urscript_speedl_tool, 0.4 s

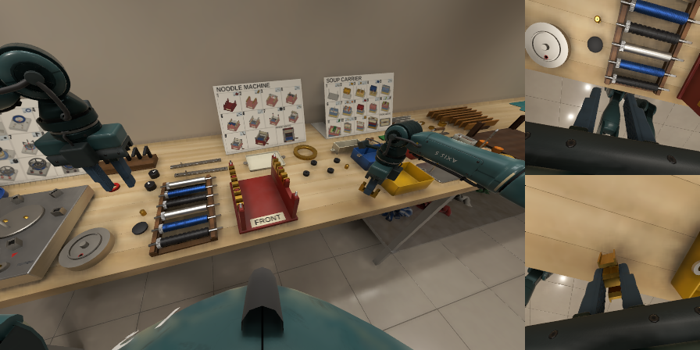R 365 434 410, 0 100 0, 73 0 69, 19. L -308 264 268, 0 100 0, 96 0 27, 32. Base. Head 0 42. Camera 487, 0 67 74, 100 0 0

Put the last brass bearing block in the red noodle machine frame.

speedl(in_tool([0.000, -0.001, -0.147, 0.00, 0.00, 0.00]), a=5) # right
rq_move(255) # right
speedl(in_tool([0.000, 0.000, 0.000, 0.00, 0.00, 0.00]), a=5) # left
rq_move(182) # left
set_base([0.000, 0.000, 0.000])
set_head([0.00, 0.00])
